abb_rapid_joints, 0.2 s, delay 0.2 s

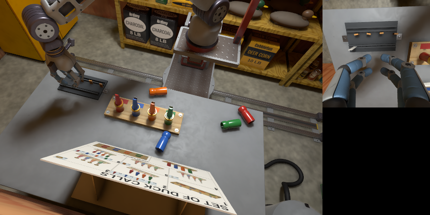R joints 41 45 71 -1 66 -131, 794 -451 973, -3 0 -100, 0 100 0, 20, tips 18 -18 147, 18 18 146, -18 18 146, -18 -18 146. Torso joints 399. Camera 1188 -26 1583, -52 -8 -85, -26 96 6
MoveAbsJ [41.3,45.0,70.5,-0.9,65.8,-130.9], vmax, fine, tool0;
g_MoveTo 20.1;
Set_thumb [18.4,-18.2,147.0];
Set_index [18.4,18.0,146.0];
Set_middle [-18.4,17.5,146.3];
Set_ring [-18.4,-17.9,146.4];
Set_torso [398.8];

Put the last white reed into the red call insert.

MoveAbsJ [45.3,55.3,55.3,-3.4,72.3,-133.8], vmax, fine, tool0;
g_MoveTo 20.6;
Set_thumb [18.4,-17.9,147.0];
Set_index [18.4,18.1,145.9];
Set_middle [-18.4,17.6,146.2];
Set_ring [-18.4,-17.4,146.4];
